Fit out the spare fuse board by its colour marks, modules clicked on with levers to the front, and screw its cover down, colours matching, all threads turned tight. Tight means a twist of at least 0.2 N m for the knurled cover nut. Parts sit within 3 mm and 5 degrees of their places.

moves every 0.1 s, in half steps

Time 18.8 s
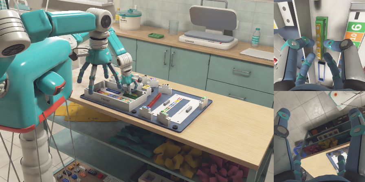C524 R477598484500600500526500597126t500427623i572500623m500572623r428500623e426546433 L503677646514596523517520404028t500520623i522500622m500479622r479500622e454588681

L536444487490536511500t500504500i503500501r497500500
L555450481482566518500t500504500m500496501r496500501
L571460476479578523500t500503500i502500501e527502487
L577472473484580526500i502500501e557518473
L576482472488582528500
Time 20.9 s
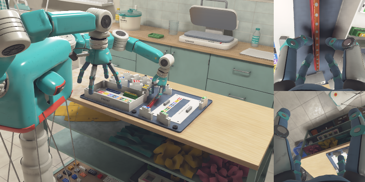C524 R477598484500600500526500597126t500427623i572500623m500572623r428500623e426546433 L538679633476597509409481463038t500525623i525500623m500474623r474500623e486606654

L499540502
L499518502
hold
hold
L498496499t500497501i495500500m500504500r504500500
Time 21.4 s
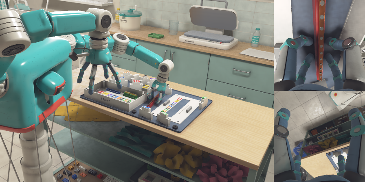C524 R477598484500600500526500597126t500427623i572500623m500572623r428500623e426546433 L538685634476597509409481463037t500525623i525500623m500474623r474500623e487609653

Lt500489501i488500500m500512500r512500500
Lt500489500i488500500r512500500
Lt500497499i495500499m500504499r504500499
Lt500493496i488500494m500511494r511500494
Lt500486492i479500487m500520488r520500488
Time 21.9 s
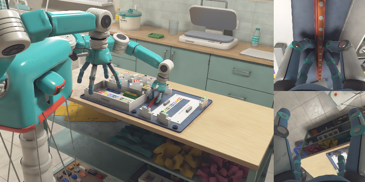C524 R477598484500600500526500597126t500427623i572500623m500572623r428500623e426546433 L538685634477597509409481463022t500518623i517500623m500483623r483500623e487609653

Lt500483490i475500484m500524485r524500485
Lt500485491m500523486r522500487
Lt500486492
hold
hold
L498466499
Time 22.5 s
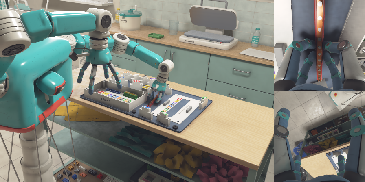C524 R477598484500600500526500597126t500427623i572500623m500572623r428500623e426546433 L538684634476597509409481463018t500515621i516500622m500484622r485500621e487609653

L496434500
L478410500500492500500
L453408500500478500500e469438547
L421434500500454500500
L393472498500432500500
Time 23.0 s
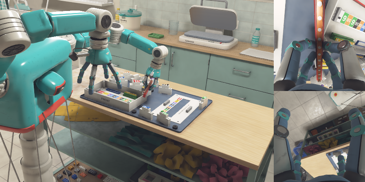C524 R477598484500600500526500597126t500427623i572500623m500572623r428500623e426546433 L526665633476597504421482442018t500515621i516500622m500484622r485500621e479596663

L378494500498422499500
L377502499497422501500
L375506498499422502500
L377508497499422502500
L377508497498424499500
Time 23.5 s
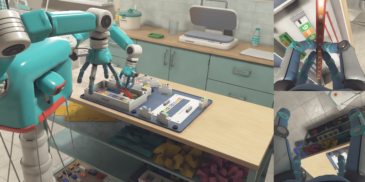C524 R477598484500600500526500597126t500427623i572500623m500572623r428500623e426546434 L496666632479597487474482405016t500514621i514500622m500485622r484500622e454585680

L382508497500428500500
L402504499499440502500
L431502498499458502500
L465500498499478502500
hold
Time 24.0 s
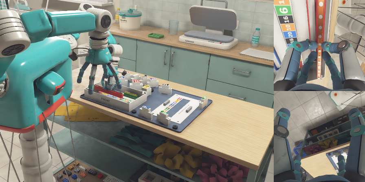C524 R477598484500600500526500597126t500427623i572500623m500572623r428500623e426546434 L473668631487597479520482404016t500514621i514500622m500485622r484500622e437574683

hold
hold
hold
L503516504507498495500
L505536507513496489500
L503542504509498491500
